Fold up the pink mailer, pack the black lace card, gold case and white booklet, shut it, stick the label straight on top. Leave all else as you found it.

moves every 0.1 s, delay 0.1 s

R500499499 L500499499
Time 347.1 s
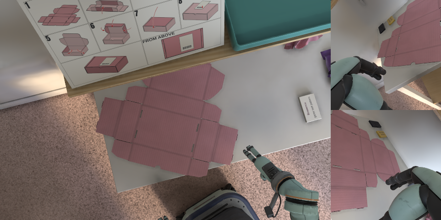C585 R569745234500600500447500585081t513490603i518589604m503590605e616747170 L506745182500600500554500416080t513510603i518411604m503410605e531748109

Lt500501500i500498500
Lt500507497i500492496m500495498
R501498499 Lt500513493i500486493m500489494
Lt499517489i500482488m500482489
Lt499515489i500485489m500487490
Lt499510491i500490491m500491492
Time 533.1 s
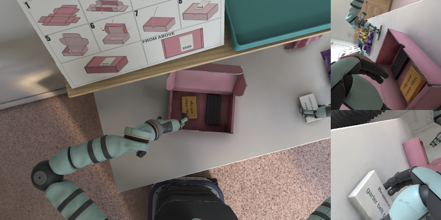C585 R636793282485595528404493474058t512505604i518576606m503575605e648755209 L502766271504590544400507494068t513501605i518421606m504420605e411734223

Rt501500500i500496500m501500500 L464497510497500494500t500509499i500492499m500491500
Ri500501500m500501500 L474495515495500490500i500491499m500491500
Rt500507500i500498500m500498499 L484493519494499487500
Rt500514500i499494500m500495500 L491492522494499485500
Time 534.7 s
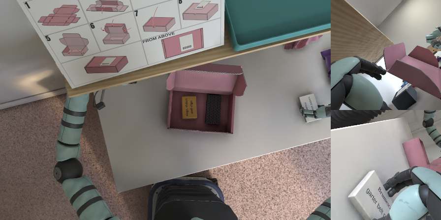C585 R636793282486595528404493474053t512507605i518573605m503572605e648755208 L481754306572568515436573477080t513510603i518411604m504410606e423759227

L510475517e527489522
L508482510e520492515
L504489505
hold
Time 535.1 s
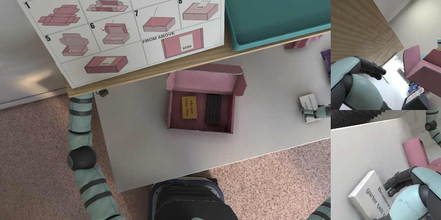C585 R636793282485595528404493474052t512507605i518573605m503572605e648755208 L485745314574566514438575476080t513510603i518411604m504410606e433756236

hold
hold
R499493499
R498486499500501500500
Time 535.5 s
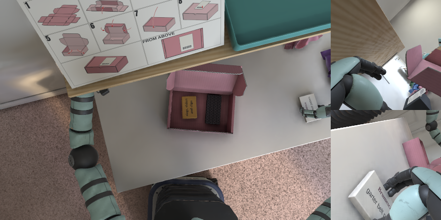C585 R636793282485595528404493474052t512507605i518573605m503572605e648755208 L486744315573566515438574475080t513510603i518411604m504410606e434755237

R493479497500502500500
R485475494500503500500
R471476490500505500500
R460480488500506500500
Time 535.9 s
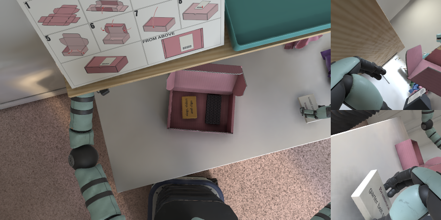C585 R631784281487595528403493478051t512508605i518573605m503571605e651753206 L486744315573566515438574475080t513510603i518411604m504410606e434755236

R454483486500508501500
R451485485500509501500
R449486485500508501500
R449485485500508501500
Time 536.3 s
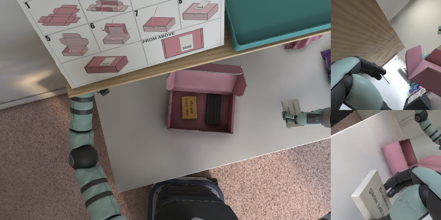C585 R611778275491595530401494490051t512508605i518573605m503571605e654753199 L486744315573566515438574475080t513510603i518411604m504410606e434755236

R449485484500509501500
R449486485501509501500
R449487488501507502500
R448488491500506502500e488505524
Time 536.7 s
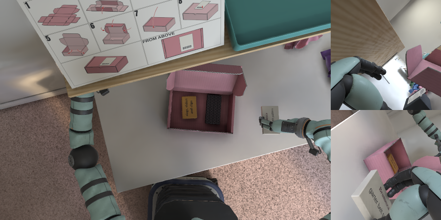C585 R589772269495595531400494503051t512508605i518573605m503571605e655751199 L486744315573566515438574475080t513510603i518411604m504410606e434755236

R447492495e481507532
R447495499500501501500e476508536
R447496504e470509539
R448498508e466509539
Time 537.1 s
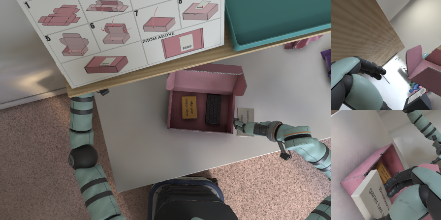C585 R566770267496595531401493508051t512508605i518573605m503571605e648753211 L486744315573566515438574475080t513510603i518411604m504410606e434755237

R453500514e463509536
R460501519
R471502517
R481501513
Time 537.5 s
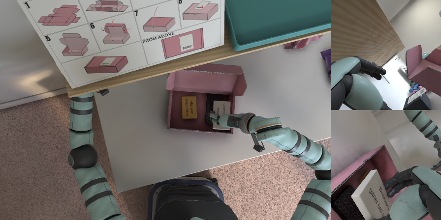C585 R547771274495595531401493507051t512508605i518573605m503571605e633756226 L485744315573566515438574475080t513510603i518411604m504410606e434756237

R491500506
R498499501
hold
hold
R500498499
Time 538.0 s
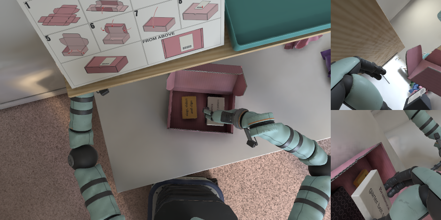C585 R543771277495595531401493507051t512508605i518573605m503571605e628757230 L485744315573566515438574475080t513510603i518411604m504410606e434756236

hold
R500497498
R501497498
R501497498
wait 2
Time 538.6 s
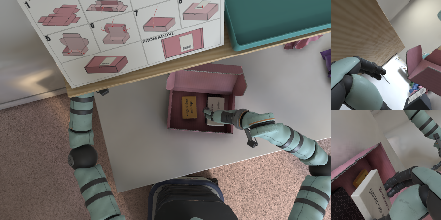C585 R544771276495595531401493507051t512508605i518573605m503571605e628756230 L486744315574566515438574475080t513510603i518411604m504410606e434756236

R500505501500501500500t502516498i498489500m501496500
R499512502
R499520503
R499526504500501500500
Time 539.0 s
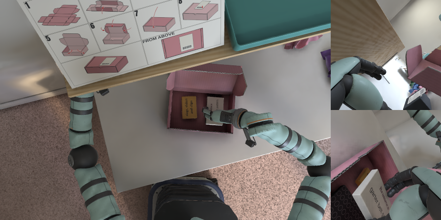C585 R543775277495595531401493508051t513509604i517574605m503571605e627758229 L485744315574566515438574475080t513510603i518411604m504410606e434756236

R499526502
R499522500t500512499i499490500m501496500
R500515500t500504500i500497500m500499500
R500508499t500499500i500501500m500501500
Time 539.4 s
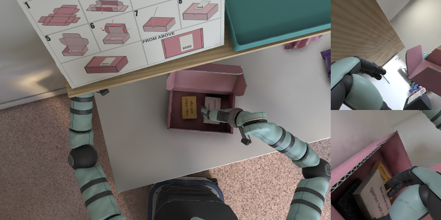C585 R543786279496595531401493509051t513509604i517574605m503571605e626765227 L486744315573566515438574475080t513510603i518411604m504410606e434756236

R501504499t500499500i500501500m500502500
Rt500498500i500502500m500503500
R500499499t500498500i500502500m500503500
Rt500493500i500506500m500506500
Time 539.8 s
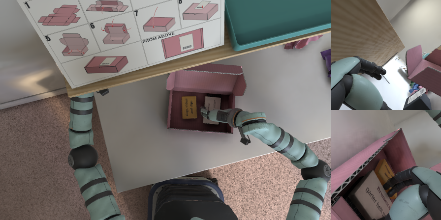C585 R543788279496595531401493509056t513506604i518576605m503573605e626767226 L485744315574566515438574475080t513510603i518411604m504410606e434756236

Rt500491500i500507500m500508500
Ri500504500
Rt500496500i500499500
Ri500498500
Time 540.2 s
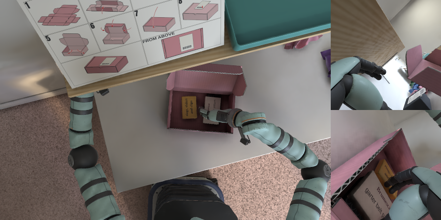C585 R543788279496595531401493509071t513498604i518583605m503581605e626767226 L485744315574566515438574475080t513510603i518411604m504410606e434756236

Le496493500
Le490486499
Le489483499
Le490483500
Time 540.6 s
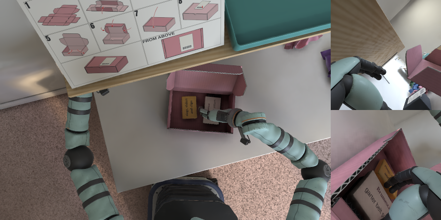C585 R543788279496595531401493509071t513497605i518581605m503581605e626767226 L486744315573566515438574475080t513510603i518411604m504410606e431753236

Le492483500
hold
hold
hold
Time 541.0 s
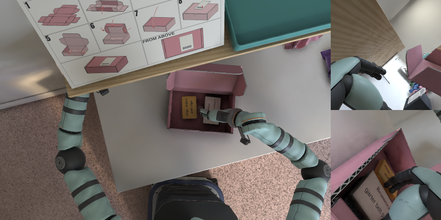C585 R543788279496595531401493509071t513497605i518581605m503581605e626767226 L485744315573566515438574475080t513510603i518411604m504410606e426746235

R500490498 L509499498
R500480497e499493505 L519500496e510508505
R501469494e501486508 L530501494500501500500e516516506
R502460489e505479509 L538502492500501500500e521520507
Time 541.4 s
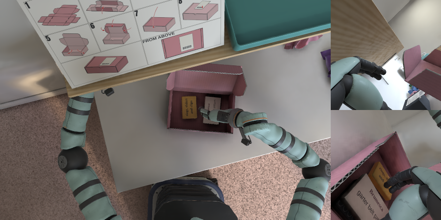C585 R543783278496595531401493509071t513497605i518581605m503581605e626765226 L491745314574566515438574475080t513510603i518411604m504410606e428748235

R509461482 L537502492e521518506
R517468477 L528501493e517514504
R528479476 L517499494e511508503
R538489478 L507499497
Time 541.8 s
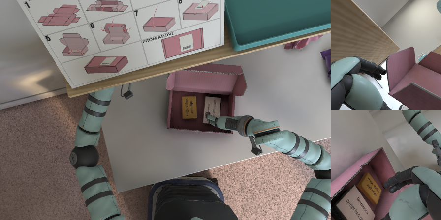C585 R548768270496595532401493509071t513497605i518581605m503581605e632755227 L505746312574566514438574476080t513510603i518411604m504410606e435756237

R545495485
R549498493t500497500i500503500m500503500
R544498499499501503500t500492499i500508499m500508500
R536496506498502507500e514504475
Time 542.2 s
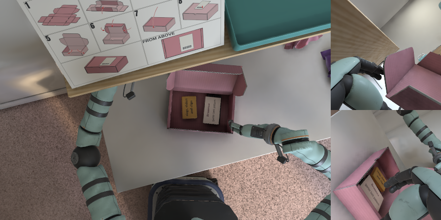C585 R568766265495595531401492509074t513496605i518583605m503583605e647751213 L506746312574566514438574476080t513510603i518411604m504410606e436757237

R526494514498502511500i500505499
R517493520497503514500
R512493522497504516500
R510492523497505517500
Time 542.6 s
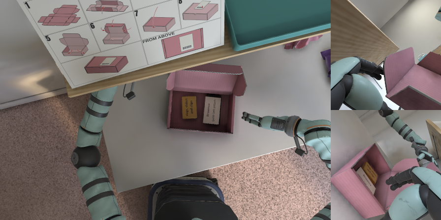C585 R578764272478594528405474514081t513490603i518589604m503589605e651754205 L506746312574566514438574476080t513510603i518411604m504410606e436756237

R510492524497504517500 L500498498
R509492524497504518500
R509492523497505518500
R509492523497505517500
